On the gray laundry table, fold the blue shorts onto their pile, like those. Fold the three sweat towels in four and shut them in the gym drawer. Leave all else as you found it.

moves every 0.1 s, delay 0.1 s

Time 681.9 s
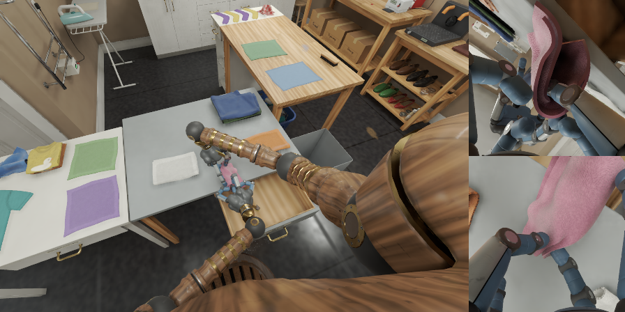C556 R485722384537593497408537489006t500491677i616500677m503517676r385500677e550650337 L496726360466534588506594466015t500501679i534500632m500465632r466500632e443677232 E480556

R491503496 L491503496
R491503495 L491503496e489499505
R492503496 L491503496e489499505
R493503496 L492503496
R492504496 L492503496
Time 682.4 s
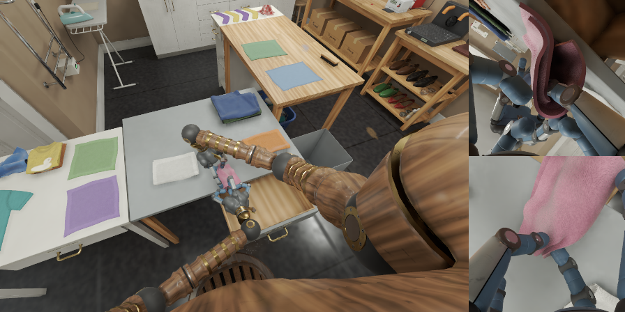C556 R480724382537593497408537489006t500491677i616500677m503517676r385500677e546650337 L491728359466534588506594466015t500501679i534500632m500465632r466500632e434677237 E480556

R492504496 L492504496
R492504496 L491504497
R492504496 L492504496
R492504496 L491504496
R492504496 L492504496
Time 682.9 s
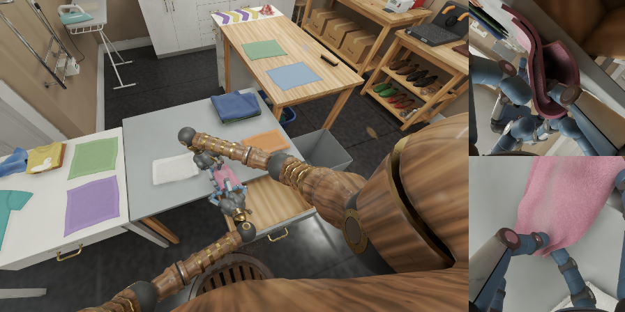C556 R476727381537593497408537489006t500491677i616500677m503517676r385500677e543650337 L487731357466534588506594466015t500501679i534500632m500465632r466500632e429676239 E480556

R492504496 L492504496
R493503496 L492504496
R493504496 L492504496
R492504496 L492504496
R492504496 L493504496
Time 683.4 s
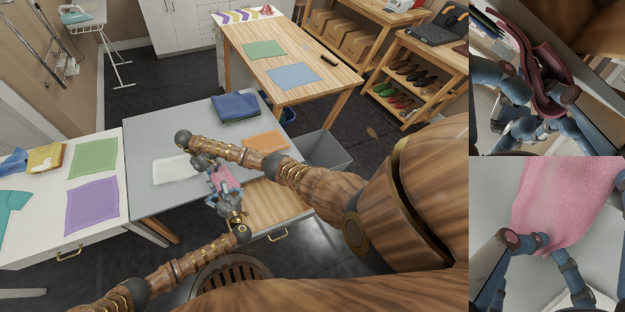C556 R472729379537593497408537489006t500491677i616500677m503517676r385500677e539649336 L483733355466534588506594466015t500501679i534500632m500465632r466500632e424675242 E480556

R493504496 L493504497
R493504496 L492504497
R492504496 L492505496
R492505496 L492505496
R494504497 L493504497
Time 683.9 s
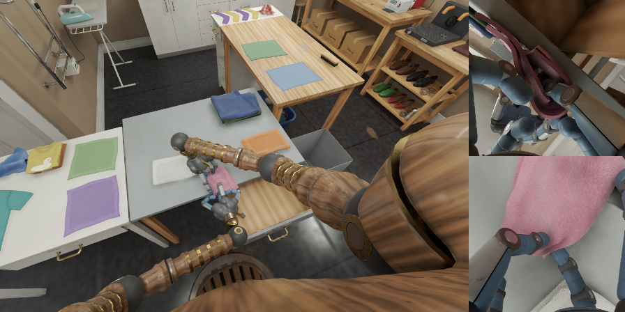C556 R468732378537593497408537489006t500491677i616500677m503517676r385500677e535649336 L479736354466534588506594466015t500501679i534500632m500465632r466500632e420674243 E480556

R496502498 L496502498
hold
hold
hold
hold
